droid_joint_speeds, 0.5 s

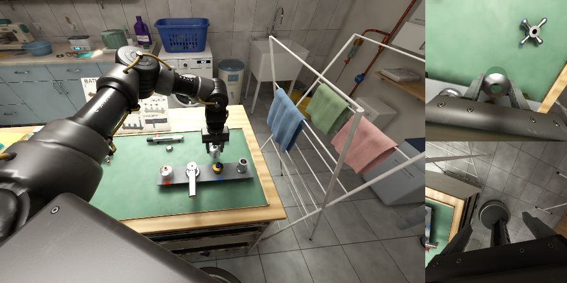R joints 159 38 -144 143 -50 29 -155, 341 -300 325, 0 0 -100, -42 -91 0, 110. L joints 96 24 -118 85 -65 8 3, 575 231 83, 0 0 -100, 52 -85 0, 51. Torso joints 812. Base. Camera 124 34 649, 63 29 -72, 42 -91 0

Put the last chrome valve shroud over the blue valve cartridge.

[0.00, 0.00, 0.00, 0.00, 0.00, 0.00, 0.00, 0.00, 0.26, 0.05, 0.12, 0.41, -0.16, 0.09, 0.31, 0.63, -0.001, 0.000, 0.000, 0.000]
